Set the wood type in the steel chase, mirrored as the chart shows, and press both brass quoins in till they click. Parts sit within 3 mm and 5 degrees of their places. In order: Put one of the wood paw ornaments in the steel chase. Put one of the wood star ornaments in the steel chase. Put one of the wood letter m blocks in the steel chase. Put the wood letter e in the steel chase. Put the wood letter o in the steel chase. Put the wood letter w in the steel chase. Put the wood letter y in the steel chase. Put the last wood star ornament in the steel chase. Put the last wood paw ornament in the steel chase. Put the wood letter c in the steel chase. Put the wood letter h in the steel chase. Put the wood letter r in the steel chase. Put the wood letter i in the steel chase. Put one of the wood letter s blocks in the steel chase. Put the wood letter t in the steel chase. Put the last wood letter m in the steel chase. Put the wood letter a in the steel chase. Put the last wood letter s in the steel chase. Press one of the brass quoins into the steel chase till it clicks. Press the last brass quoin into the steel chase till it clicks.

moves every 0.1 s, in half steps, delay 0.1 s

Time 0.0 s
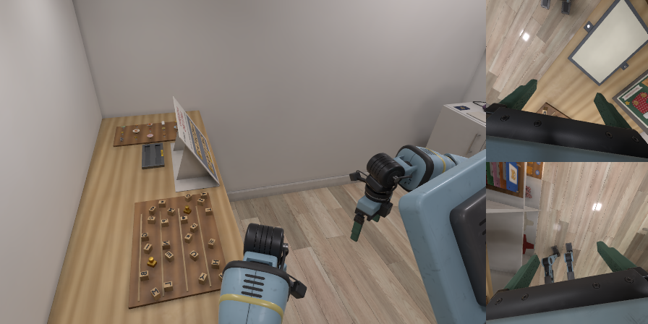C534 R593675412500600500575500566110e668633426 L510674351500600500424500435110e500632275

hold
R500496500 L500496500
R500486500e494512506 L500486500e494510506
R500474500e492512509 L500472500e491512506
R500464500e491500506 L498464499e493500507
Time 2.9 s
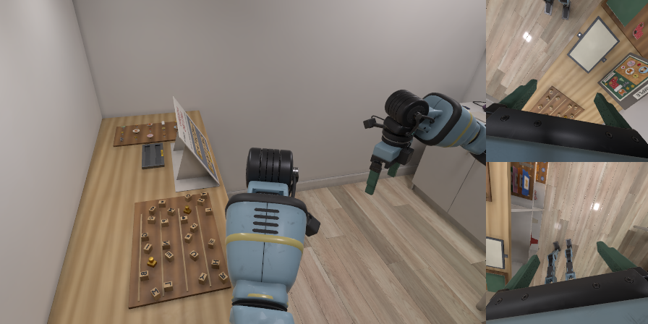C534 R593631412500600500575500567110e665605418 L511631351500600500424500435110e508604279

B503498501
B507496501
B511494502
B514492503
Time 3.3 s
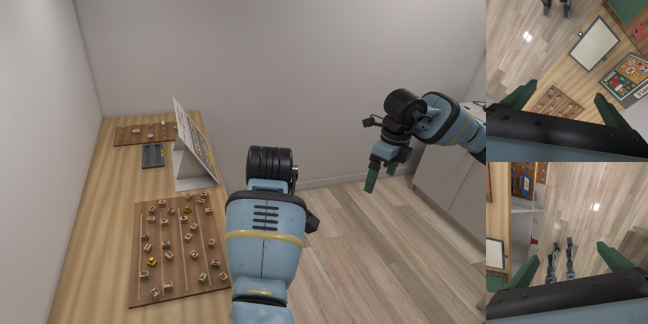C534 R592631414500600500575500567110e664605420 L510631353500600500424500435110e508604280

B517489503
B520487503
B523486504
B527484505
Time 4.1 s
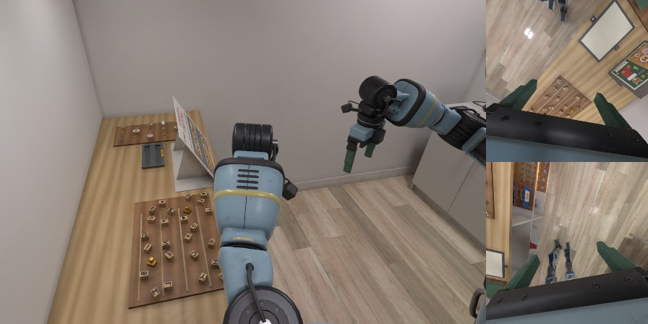C534 R583631441500600500572500569110e655605449 L503631377500600500426500433110e503604304

B541475508
B544473508
B546472508
B548471509
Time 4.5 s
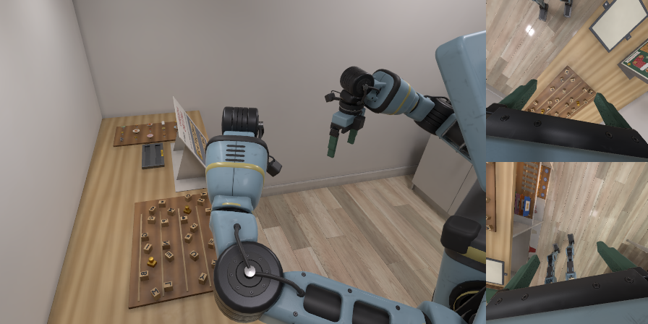C534 R577631459500600500571500570110e649605465 L498631393500600500428500431110e500604318

B551470509
B553469510
B555468510
B556466510
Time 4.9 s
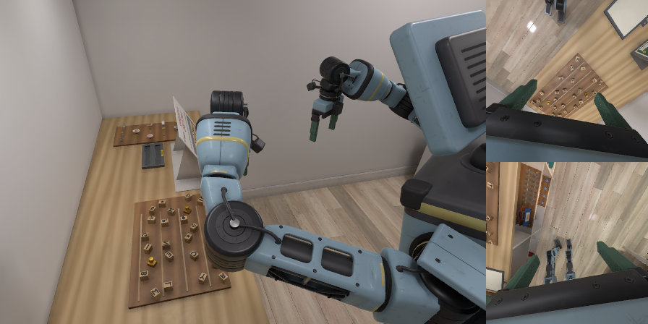C534 R567631483500600500569500573110e640605491 L490631415500600500430500429110e495603340

L500500500 B558465510
B560464511
B560464511
B561464511
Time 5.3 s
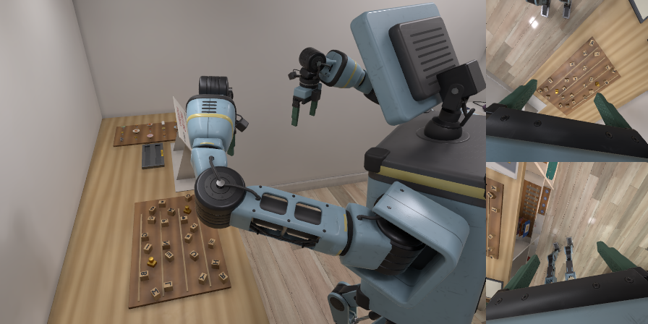C534 R554631514500600500566500575110e625605528 L479631444500600500432500426110e486604371

B562463511
B563463512
B564462512
B564461512
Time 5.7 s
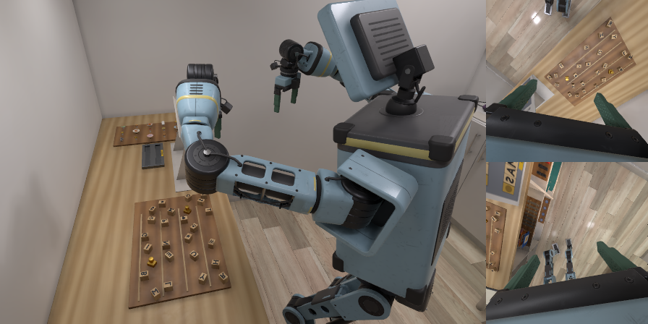C534 R540631543500600500563500577110e610605560 L468631470500600500435500424110e477604398

B564462511
B564462511
B564462512
B563463512
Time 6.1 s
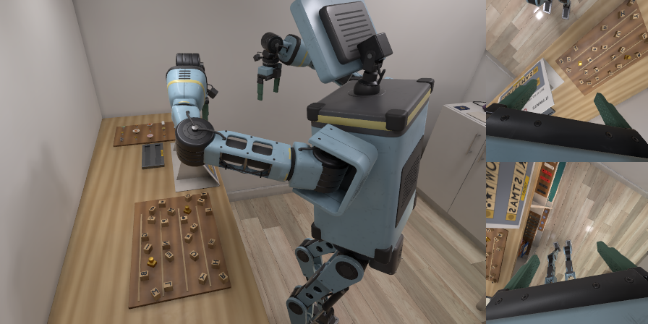C534 R525631572500600500561500580110e594605591 L455631496500600500438500422110e467603424

B563463511
B562463511
B561464511
B559464511
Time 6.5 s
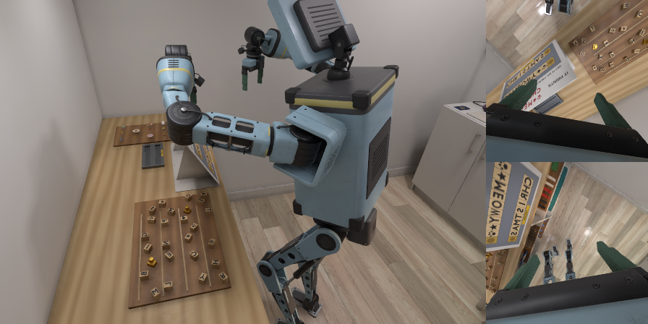C534 R509631600500600500558500582110e578605621 L442631522500600500441500420110e457604450

B558465511
B556466510
B555467510
B553468510
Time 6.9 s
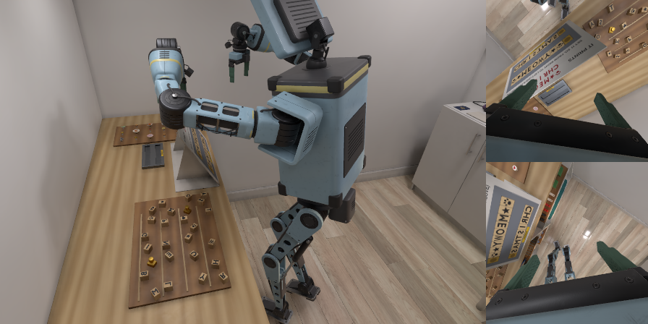C534 R496631621500600500555500583110e566605642 L431631542500600500443500418110e449604468

B552470509
B549471509
B547472508
B544473508
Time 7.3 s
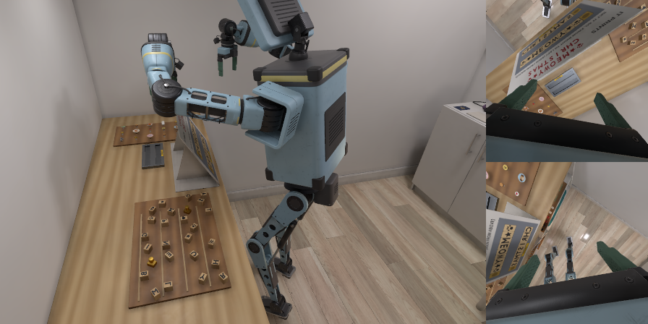C534 R481631643500600500553500585110e551605666 L419631561500600500445500416110e439603488

B542475508
B539476507
B536478506
B533480506
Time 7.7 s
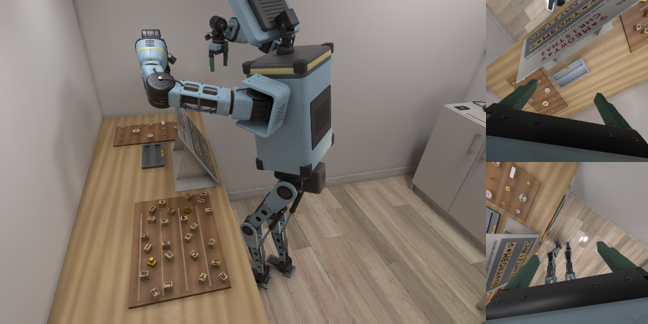C534 R468631662500600500551500586110e535605689 L408631579500600500447500415110e428604509

B531482506
B528484505
B525485505
B521487504
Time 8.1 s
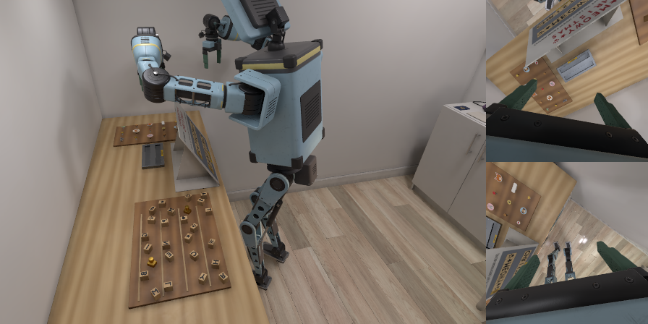C534 R459631674500600500549500587110e526605702 L401631590500600500449500414110e422603520

B518489503
B514491502
B511493502
B508495502
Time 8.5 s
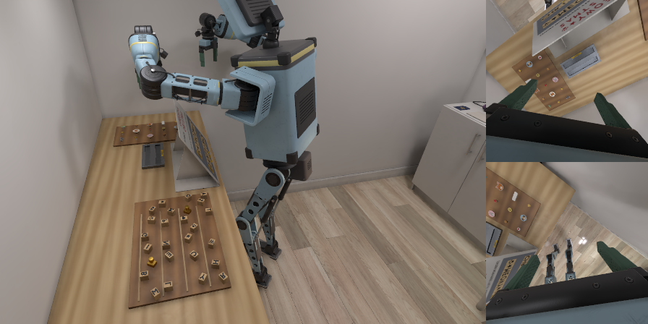C534 R455631680500600500549500587110e522605709 L397631595500600500450500414110e419604526

B504497501
hold
hold
hold
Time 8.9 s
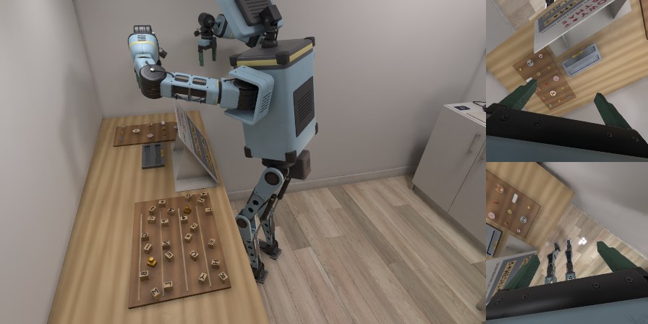C534 R455631681500600500549500587110e521605710 L397631596500600500450500414110e419604527

hold
hold
E505500
E524499
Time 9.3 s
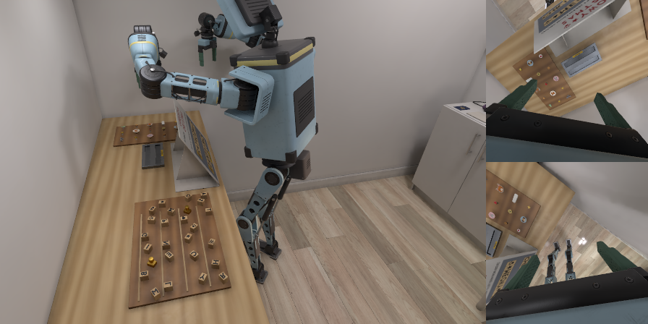C534 R455631681500600500549500587110e521605710 L397631596500600500450500414110e419604527

E554497
E588495
E615494
E633494
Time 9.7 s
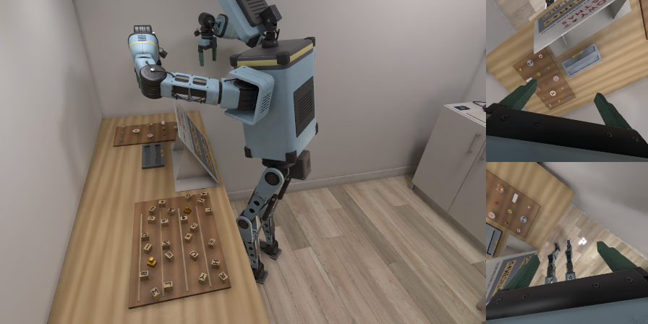C534 R455631681500600500549500587110e521605710 L397631596500600500450500414110e419603527

E637493
E627494
E604495
E571497
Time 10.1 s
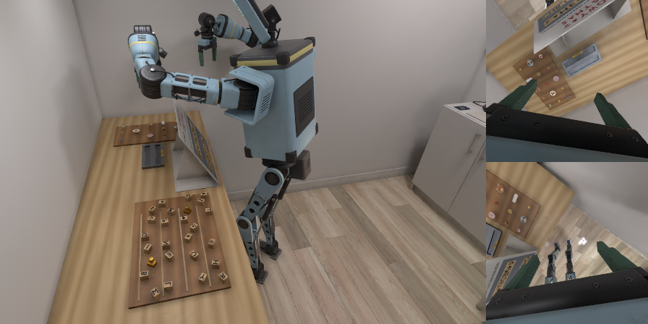C534 R455631681500600500549500587110e521605710 L397631596500600500450500414110e419603527

hold
hold
hold
hold
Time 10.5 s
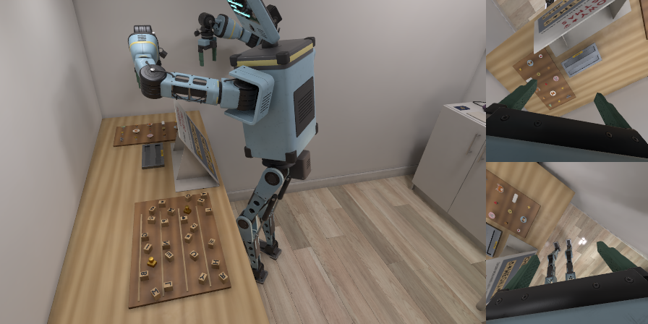C534 R455631681500600500549500587110e521605710 L397631596500600500450500414110e419604527

hold
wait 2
L500500494500494500460
L499504480500486500460e502490477
L498508452500470500460e508478443
